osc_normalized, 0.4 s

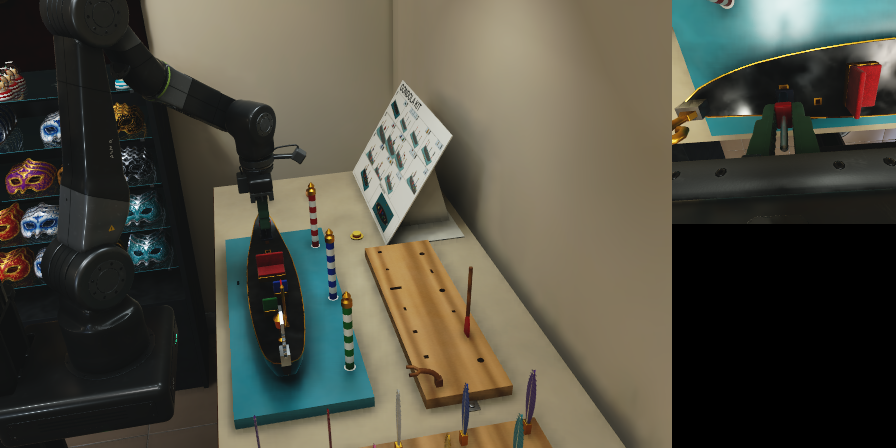R 380 200 140, 0 0 -100, 0 -100 0, 15. Base. Camera 353 -1007 805, 13 86 -50, 98 -18 -5

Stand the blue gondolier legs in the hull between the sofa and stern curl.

[-0.012, 0.005, -0.069, 0.000, 0.000, 0.000, 1.00, 0.000, 0.000, 0.000]
